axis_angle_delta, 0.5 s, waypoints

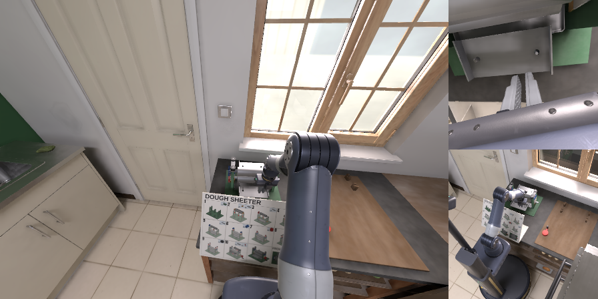R 560 11 108, 6 11 -99, 19 -98 -9, 10. Base. Camera 28 163 798, 78 8 -61, 10 -99 0

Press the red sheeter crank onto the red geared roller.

position: -6.1 -18.3 -1.8; rotation: 0.64 -0.42 0.64 25.9
base: 0.0 0.0 0.0
